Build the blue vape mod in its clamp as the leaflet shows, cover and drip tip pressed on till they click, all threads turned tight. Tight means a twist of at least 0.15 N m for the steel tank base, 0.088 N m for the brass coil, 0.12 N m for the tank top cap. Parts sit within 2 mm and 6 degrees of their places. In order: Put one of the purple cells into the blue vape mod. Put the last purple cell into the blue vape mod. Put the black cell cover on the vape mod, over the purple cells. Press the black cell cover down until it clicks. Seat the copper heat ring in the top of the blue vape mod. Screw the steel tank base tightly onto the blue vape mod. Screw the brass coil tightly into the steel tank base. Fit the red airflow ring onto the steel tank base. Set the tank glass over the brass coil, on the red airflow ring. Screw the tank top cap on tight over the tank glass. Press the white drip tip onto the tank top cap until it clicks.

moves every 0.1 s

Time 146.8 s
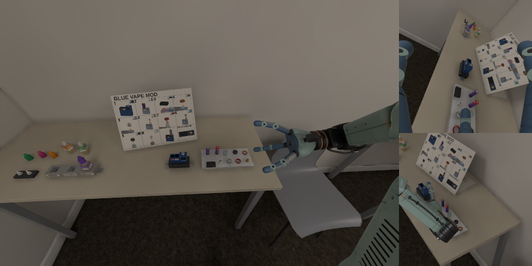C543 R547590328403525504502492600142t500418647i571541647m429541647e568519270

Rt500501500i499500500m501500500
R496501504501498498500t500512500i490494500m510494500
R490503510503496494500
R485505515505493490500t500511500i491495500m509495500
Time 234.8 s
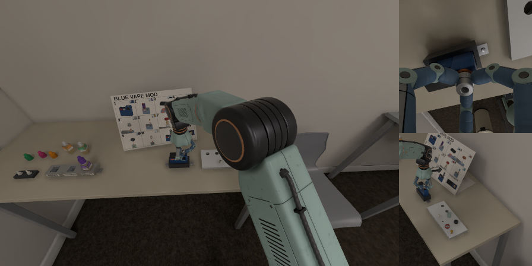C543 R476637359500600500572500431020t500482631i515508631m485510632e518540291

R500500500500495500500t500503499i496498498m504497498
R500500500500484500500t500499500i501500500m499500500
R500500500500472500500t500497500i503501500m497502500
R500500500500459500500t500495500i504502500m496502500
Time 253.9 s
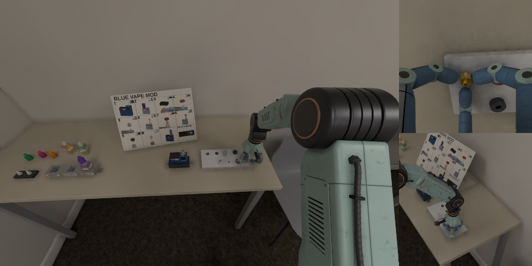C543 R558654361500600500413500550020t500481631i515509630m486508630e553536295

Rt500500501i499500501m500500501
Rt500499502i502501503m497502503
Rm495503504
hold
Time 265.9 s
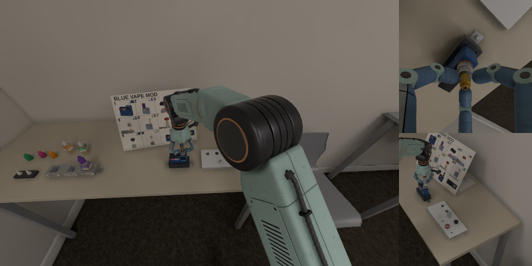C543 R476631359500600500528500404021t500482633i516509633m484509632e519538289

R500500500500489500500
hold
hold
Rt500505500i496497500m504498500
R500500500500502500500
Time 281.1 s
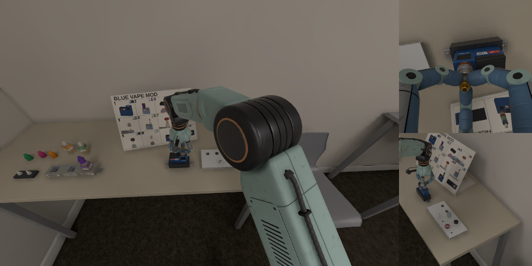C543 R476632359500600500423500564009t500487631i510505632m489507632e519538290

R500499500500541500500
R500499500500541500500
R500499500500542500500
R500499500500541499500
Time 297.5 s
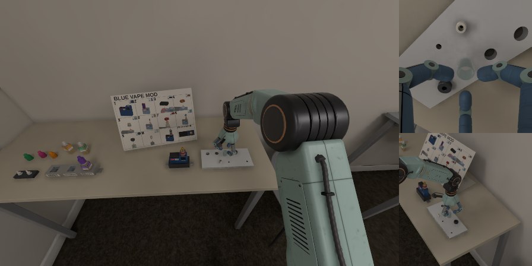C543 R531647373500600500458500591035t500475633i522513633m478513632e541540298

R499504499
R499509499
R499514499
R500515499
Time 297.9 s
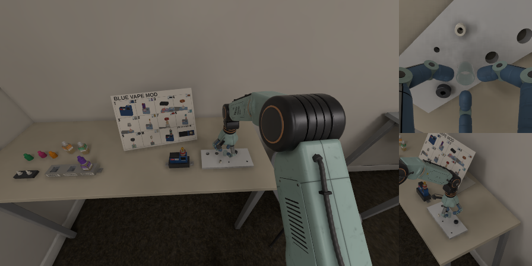C543 R530650372500600500458500591035t500475633i522513633m478513632e541542299

R500512499
R500508500
R500504500
hold
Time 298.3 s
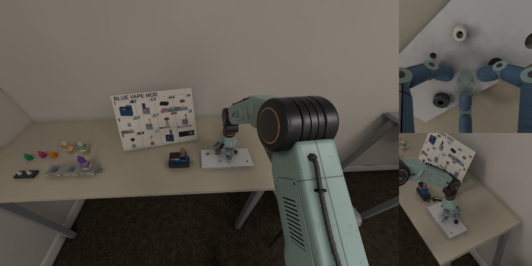C543 R530654372500600500458500591035t500475633i522513633m478513632e541543301

hold
Rt500506500i496497500m504498500
hold
Rm504498500
Rt500503500i496498500m504498500
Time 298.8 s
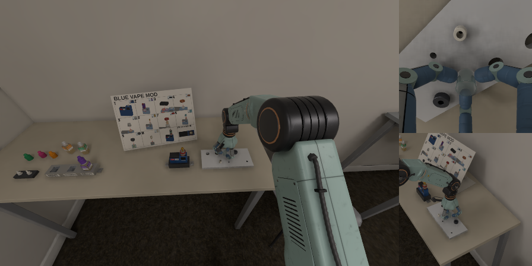C543 R530654372500600500458500591027t500480633i519511633m481511632e541543300

Rt500503500i496498500m504498500
Rt500498500i499500500m504497500
Rt500500499i498498499m502499499
Rt500504496i493496495m506496495
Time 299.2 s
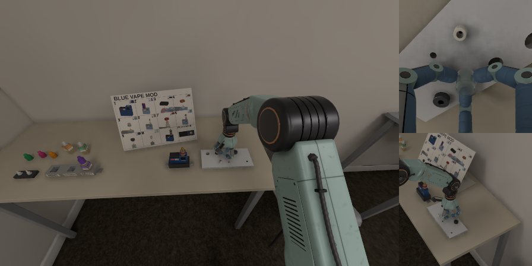C543 R530654372500600500458500591024t500480633i517510633m484509633e541543300

Rt500507495i490495493m508496494
Ri491495494
Rt500506497i491495495
Rt500506498
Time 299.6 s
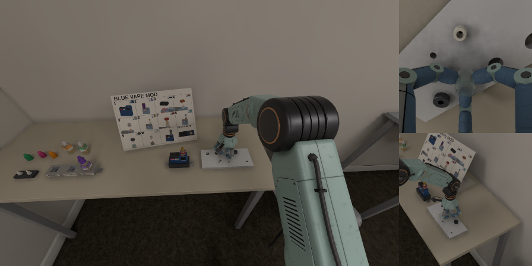C543 R530654372500600500458500591021t500481631i516509632m485509631e541543300

hold
hold
hold
R497492499
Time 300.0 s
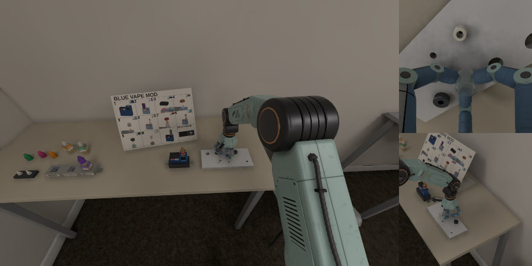C543 R530654372500600500458500591021t500481632i516509632m485509631e541543300

R492483498
R482476496
R472473494
R466473492
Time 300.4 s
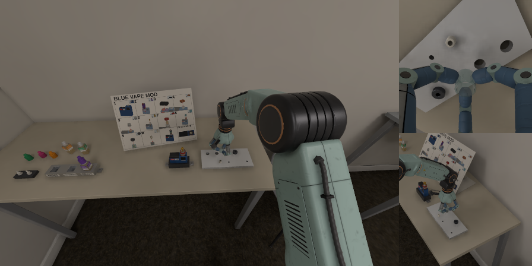C543 R525646371500600500458500591021t500481632i516509632m485509631e538539296

R462474491
R460475491
R460476491i492494495
R460476491
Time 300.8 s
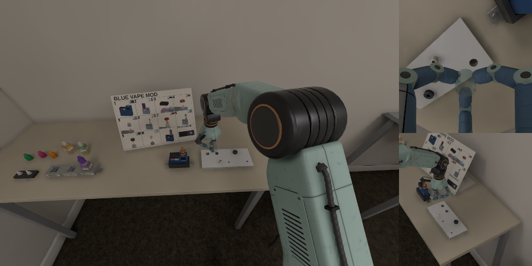C543 R508635367500600500458500591021t500481632i516509632m485509631e532535291

R460476490
R460477491
R459479491
R460486491
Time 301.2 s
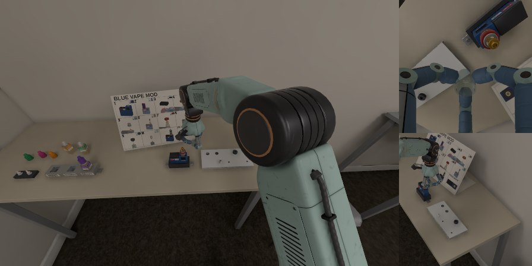C543 R487623362500600500458500591021t500481632i516509632m485509631e525534288

R464494492
R476504494
R489511497500500500500
R497508499
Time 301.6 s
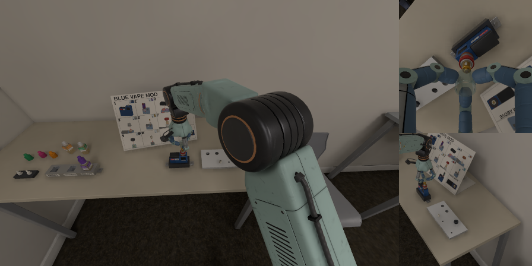C543 R477624359500600500458500591021t500481632i516509632m485509631e520536288

hold
hold
R500501501
R500502501
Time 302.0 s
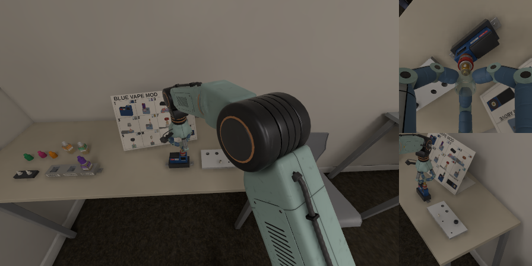C543 R476625359500600500458500591021t500481632i516509632m485509631e520536288

R500503500
R500504500
R500505500
R500506500
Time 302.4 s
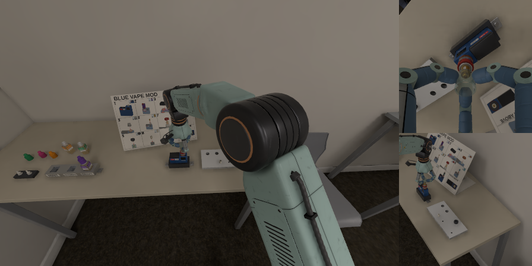C543 R476626359500600500458500591021t500481632i516509632m485509631e519537288

R500506500i492493495m507495497
R500506500
R500506500
R500505500
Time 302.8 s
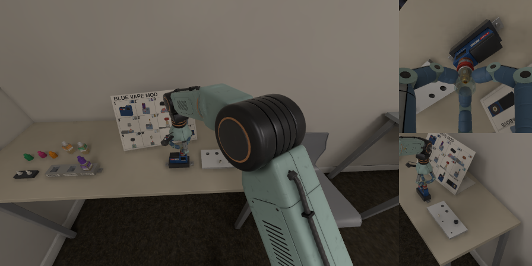C543 R476629359500600500458500591021t500481632i517508632m485508632e519537289

R500505500
R500506500
R500505500
R500504500
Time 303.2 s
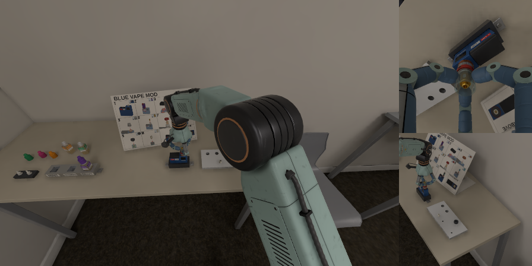C543 R476631359500600500458500591021t500481632i517508632m485508632e519538289

R500503500
R500503500
R500503500t500507496i491494494m507495495
R500503500t500508495i490493493m508495494
Rt500509495i489493492m510494493
Ri488492492
hold
R500500500
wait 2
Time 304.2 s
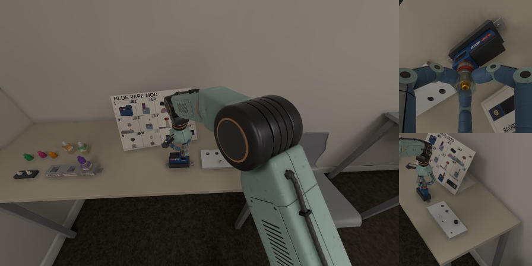C543 R476632359500600500458500591020t500481632i516508632m485508632e519538290

hold
Rt500508495i490493493m509494494
Rt500503498i495497498m504498498
Rt500499500i501500500m499500500
Rt500497500i502501500m498501500
Rt500495500i504502500m496502500
Rt500494500i505503500m494504500
Rt500496500i505504500
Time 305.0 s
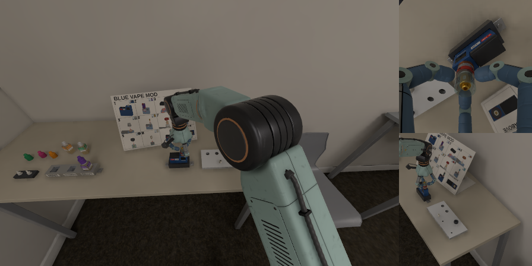C543 R476632359500600500458500591031t500475632i521511632m480511632e519538290

Ri502503500
hold
hold
R500491500
R502481501501498500500
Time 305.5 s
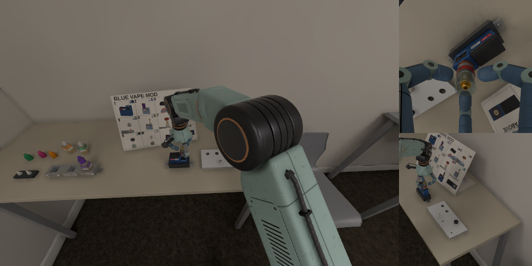C543 R476631359500600500458500591036t500474632i522513632m478513632e519538289

R511473502506492501500
R522473504512486502500
R531484505517483503500
R535498505520482502500
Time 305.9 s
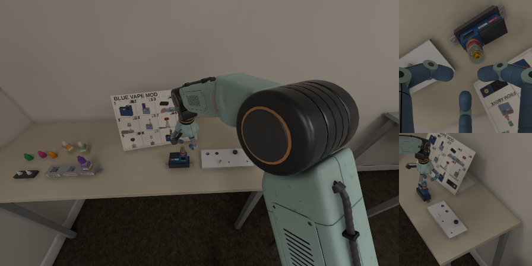C543 R485621361495598517443484580036t500474632i522513632m478513632e527527281

R534507505521482500500
R533511505520481499500
R533513506518479496500
R535514507515478493500
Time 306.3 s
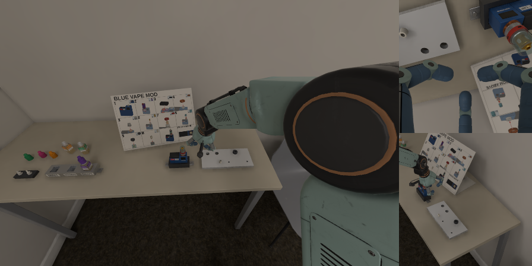C543 R500625365488590543422465552036t500474632i522513632m478513632e536520273

R536515508510477490500
R538515509505477488500
R537515510499477487500
R536514510495477486500
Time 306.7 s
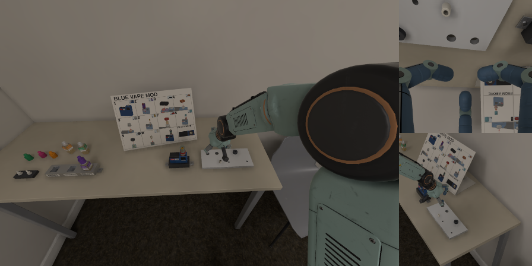C543 R514631368487587547406474522036t500474632i522513632m478513632e541521275

R534513509490478486500
R532513509485479487500
R530513509482481489500
R531514510481482490500
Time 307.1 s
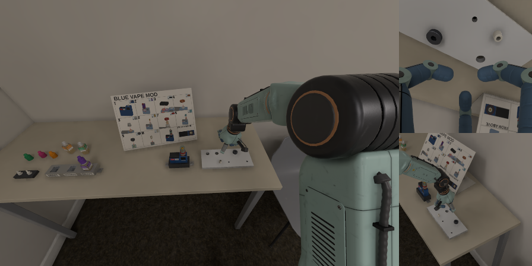C543 R530637372493597523401495489036t500474632i522513632m478513632e544528286

R532517510483482492500
R530520509485484495500
R523520506491488497500
R514517503496492498500
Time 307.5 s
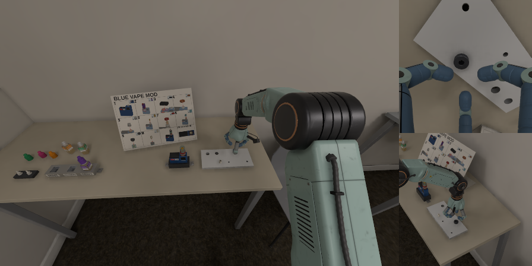C543 R543646375499600501406499467036t500474632i522513632m478513632e547541299

R505509500
hold
R500500500
hold
R500501500
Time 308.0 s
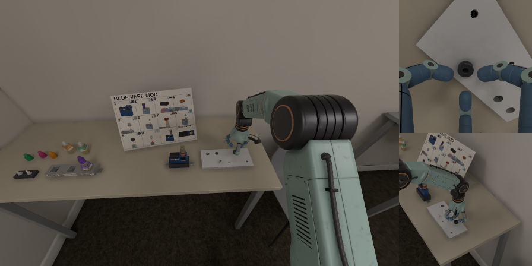C543 R545648375500600500407500464036t500474632i522513632m478513632e547542300

R500505500
R500509501
R500513501
R500514501
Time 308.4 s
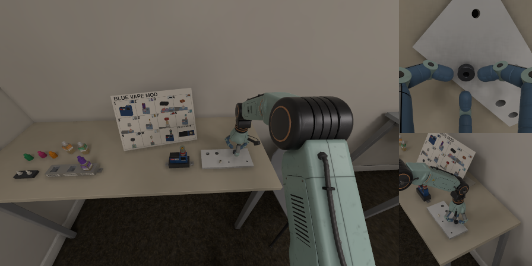C543 R545651376500600500407500464036t500474632i522513632m478513632e547544302

R500512500
R500508500
R500504500
hold
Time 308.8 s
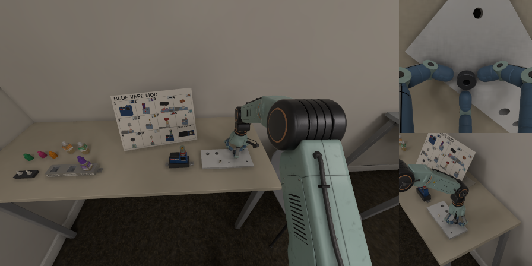C543 R545656376500600500407500464036t500474632i522513632m478513632e547546303

hold
Rt500505500i496498500m504498500
hold
Rt500505500i496498500
Rt500503500i496497500m504498500
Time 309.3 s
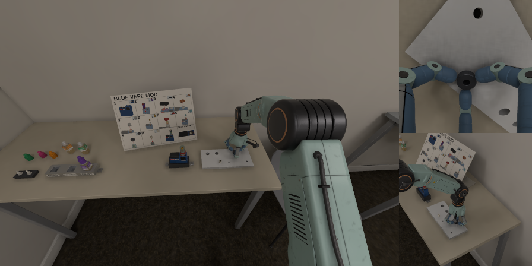C543 R545656376500600500407500464028t500479632i519511632m481511632e547546303

Rt500503500i496497500m504498500
hold
Rt500499500i499500500m500499500
Rt500503498i494496496m506497497
Rt500507495i488493491m512493492
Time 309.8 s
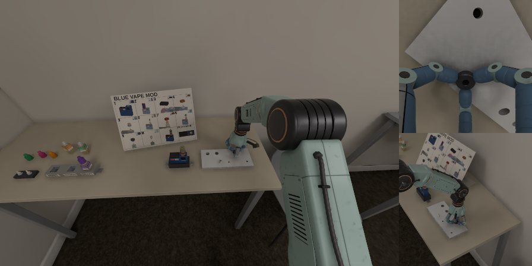C543 R545655376500600500407500464024t500480632i517510633m483510633e547546303

Rt500511493i484491488m516491488
Rm514492490
Ri486492490
R500500500t500506497i490494494m509495494
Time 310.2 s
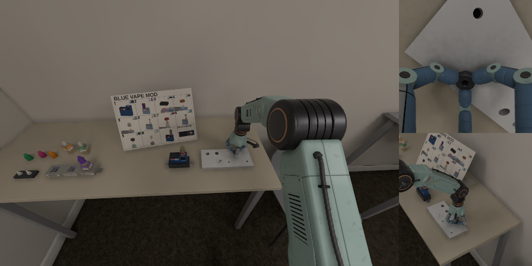C543 R545656376500600500407500464020t500482631i516509631m484508631e547546303

hold
hold
R499489500500498500500m509496494
R497477499500495500500
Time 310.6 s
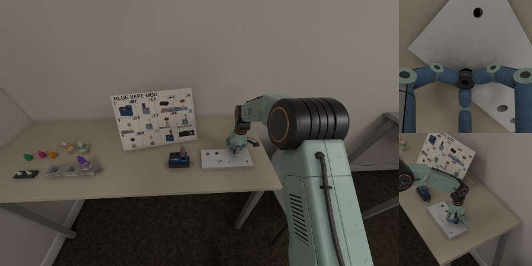C543 R544652376500600500408500462021t500481631i516509632m484508631e547545302

R487467497500488500500
R476463494500481500500
R465466492500476500500
R459473490500473500500
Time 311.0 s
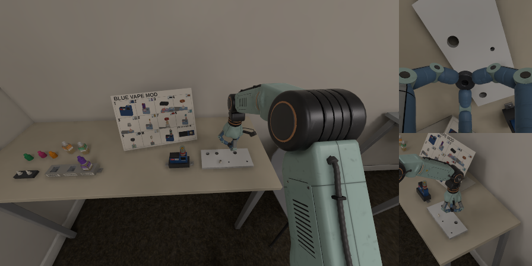C543 R532637373500600501423500436021t500481631i516509632m484508631e543537296

R457480490500471500500
R458485490499471500500
R458487490499472501500t500507496i489493493m511495493
R459487490500472501500t500506497i491494494m510496494
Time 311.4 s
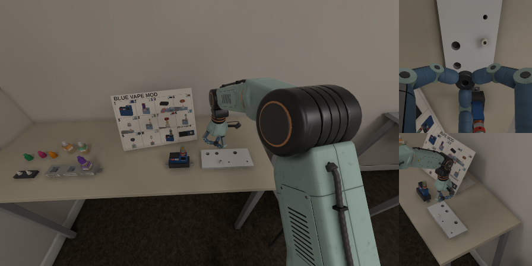C543 R513630368500600500459500409020t500481631i516509632m484508631e536534291

R459486491500471500500t500507496i490494493m510495493
R458486490499471500500t500508495i489493492m512494492
R455487490499472501500t500507496i490494493m510495493
R454487489500472501500t500508495i489493492m512494492
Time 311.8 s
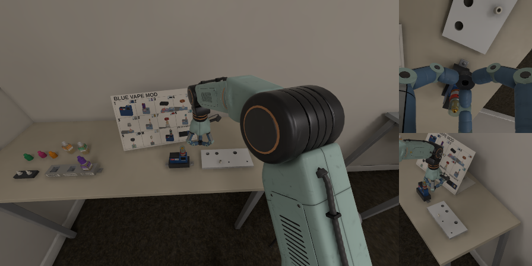C543 R494624363500600500502500400020t500481631i516509632m484508631e529533289

R454489489500475501500t500509495i487492491m513493491
R456492490500479500500t500509494i486491490m514493490
R466500492500485500500t500508496i488493492m512494492
R480506495500491501500t500506497i491494494m509496494
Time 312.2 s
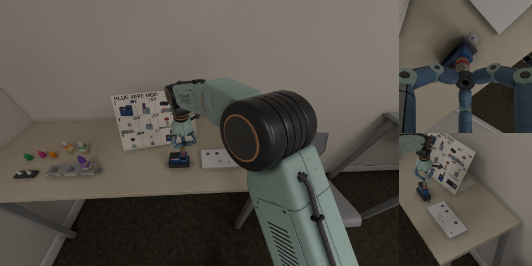C543 R478623359500600500530500405020t500481631i516509632m484508631e521535287

R491505498
hold
hold
hold
R500501500
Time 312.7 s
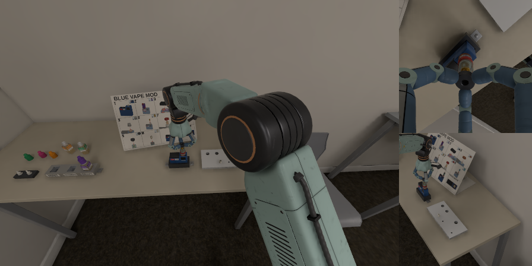C543 R476623359500600500531500405021t500481632i516509632m484509631e520536288

R500502500
R500503500
R500503500
R500503500
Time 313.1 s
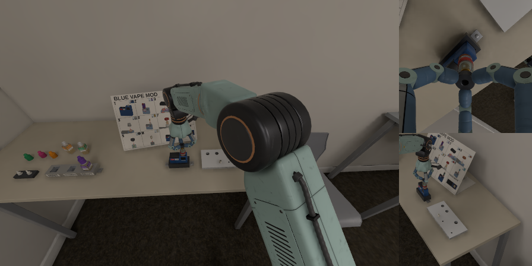C543 R476624359500600500531500405021t500481632i516509632m484509631e520536288

R500503500
R500503500
R500503500
R500504500
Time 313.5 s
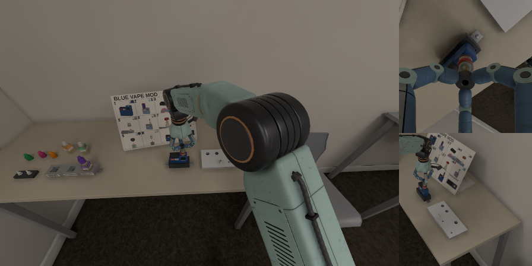C543 R476626359499600500531500405020t500481631i516509632m485509631e520536288

R500504500m509495494
R500499500t500508496i489493492m511494492
R500499500
hold
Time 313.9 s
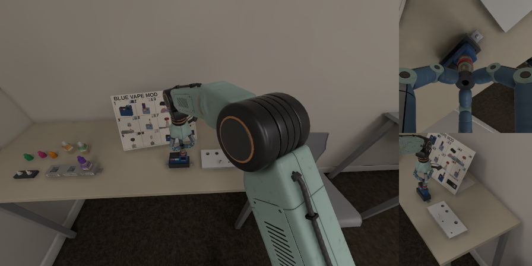C543 R476626359500600500531500405020t500481631i516509631m485509631e520536288

hold
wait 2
R500500500500508500500t500506496i491494494m509495494
R500500500500518500500
R500500500500527500500
